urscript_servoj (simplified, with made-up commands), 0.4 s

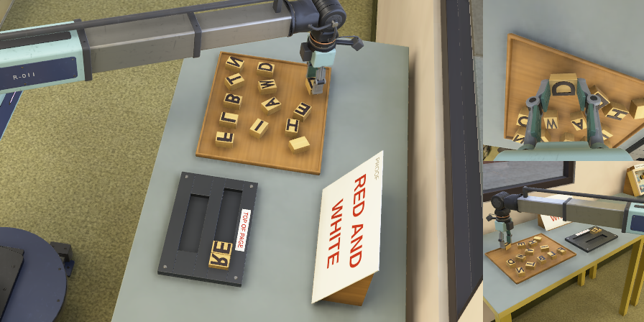R joints -28 88 220 196 0 -88 6, 826 404 50, 0 0 -100, 37 -93 0, 41. Torso joints 640. Camera 770 -988 1439, -5 62 -78, 99 15 6
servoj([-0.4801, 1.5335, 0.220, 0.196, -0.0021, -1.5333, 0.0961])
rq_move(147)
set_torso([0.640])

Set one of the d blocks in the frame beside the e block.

servoj([-0.4154, 1.5676, 0.194, 0.171, 0.0028, -1.5688, -0.1591])
rq_move(186)
